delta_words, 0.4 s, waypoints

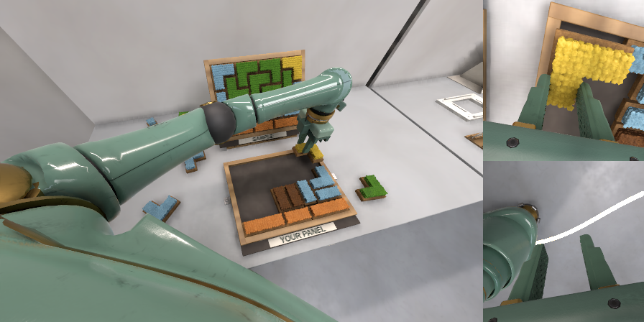R 489 343 -128, 0 100 0, 89 0 -45, 36. L 213 419 365, -1 100 -1, 25 -1 -97, 29. Base. Head 26 54. Camera 485, 0 81 58, 100 0 0

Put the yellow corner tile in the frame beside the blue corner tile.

R right 0 L right 3 down 8 near 3 cw 1 close 10 B500500500
